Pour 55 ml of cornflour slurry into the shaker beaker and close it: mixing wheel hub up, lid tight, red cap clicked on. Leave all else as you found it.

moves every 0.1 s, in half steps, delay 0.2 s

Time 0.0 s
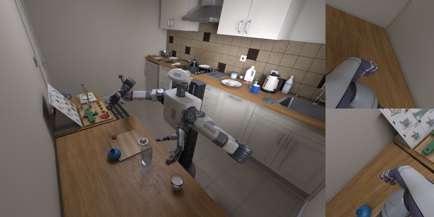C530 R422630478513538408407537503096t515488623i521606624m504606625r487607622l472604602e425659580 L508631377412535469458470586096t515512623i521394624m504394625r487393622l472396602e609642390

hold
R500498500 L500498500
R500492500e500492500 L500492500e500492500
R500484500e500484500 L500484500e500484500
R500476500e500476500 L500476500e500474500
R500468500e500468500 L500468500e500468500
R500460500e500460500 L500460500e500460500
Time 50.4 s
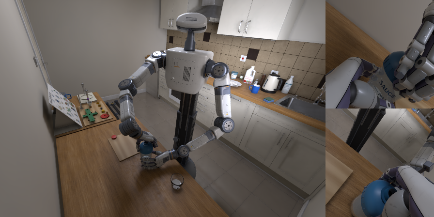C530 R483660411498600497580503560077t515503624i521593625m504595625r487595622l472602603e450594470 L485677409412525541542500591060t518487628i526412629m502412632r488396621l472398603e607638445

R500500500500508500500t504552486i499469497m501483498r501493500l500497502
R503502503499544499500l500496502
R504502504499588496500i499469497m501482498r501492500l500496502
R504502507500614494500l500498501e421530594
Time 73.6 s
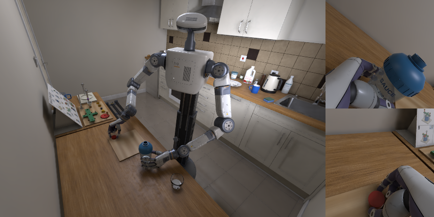C530 R420685459496588453400500509022t516520625i515570625m506544574r490540566l478539560e442622560 L486677409412524541542500591060t518487628i526412629m501412632r488396621l472398603e607638445

Rt501524493i503478492m500500497r500500497l501500497
Rt502532489i504470488
R501500499t501523494i503478493m500500497r500500497
R501486499t500513497i502487496m500500497r500500497l501500498
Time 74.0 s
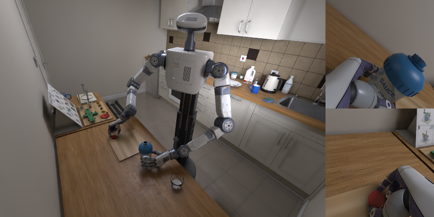C530 R420685459496588453400500509019t516522624i515568625m506544573r490540565l479539559e442622560 L486677409412524541542500591060t518487628i526412629m501412632r488396621l472398603e607638445

R503460497500498500500t500512498i502488497m500500497l501500498
R511432489500494500500m500500497r500500497l500500498
R530412476500486500500t501513497m500500497r500500497l500500498e473476498
R544402465497478500500e470476490
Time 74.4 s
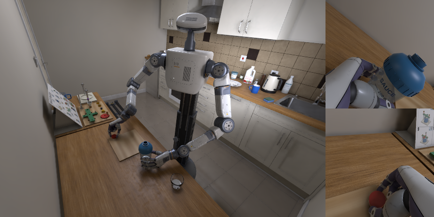C530 R420682459496588453400500508018t515522624i516568625m506544569r490540561l479539556e441621560 L486677409412524541542500591060t518487628i526412629m501412632r488396621l472398603e607638445

R550400460497474500500t501515496i501486496m500500497r500501497l500501498e472478483
R557408456497474500500t502518496i502483495m500500497l500501498e479490473
R566416447499472499500t502516497i502485496e486502460
R576432440499472499500t501513497i501488497m500501498r500501499l500501499e498516446
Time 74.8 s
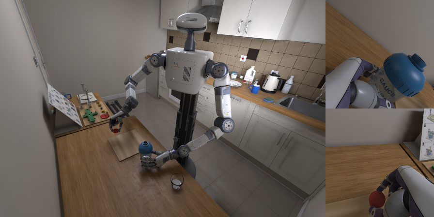C530 R428663453502588452400500496019t515522624i516568625m506544566r490540558l479540553e436617559 L486677409412524541542500591060t518487628i526412629m501412632r488396621l472398603e607638445

R581452435497472500500l500501499e508526436
R589470430497472500500r499502499e517534428
R591484428497474500500i502487497e525536423
R593492426499474499500e531534420
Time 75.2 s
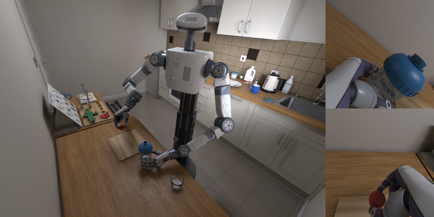C530 R442649442511587452403500477019t516522624i515568625m506545563r490541557l478541552e435619549 L486677409412524541542500591060t518487628i526412629m501412632r488396621l472398603e607638445

R593494426499474499500e532530418
R594490428497474500500e532526418
R593482429497476500500e532518416
R587478432497476500500
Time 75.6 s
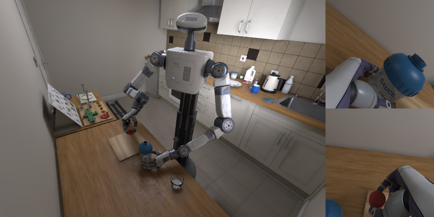C530 R461647427520587454408500460019t516523624i515568625m506545563r490542556l478542551e440626533 L486677409412524541542500591060t518487628i526412629m501412632r488396621l472398603e607638445

R576478440499478499500
R556490457499484499500
R529506478
R509516494500498500500
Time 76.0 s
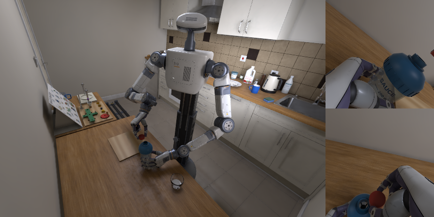C530 R478643414527586457416499445019t516523624i515568625m506545563r490542556l478542551e447629517 L486677409412524541542500591060t518487628i526412629m501412632r488396621l472398603e607638445

hold
hold
hold
hold
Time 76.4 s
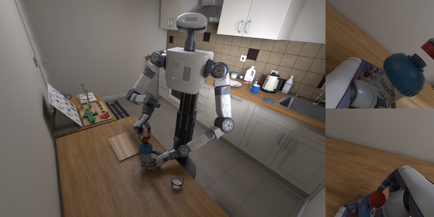C530 R482645411529586458418499443019t516523624i515568625m506545563r490542556l478542551e449629515 L486677409412524541542500591060t517487628i526412629m501412632r488396621l472398603e607638445

R501506499499500499500
R500514497497500497500
R500518497
R501514499
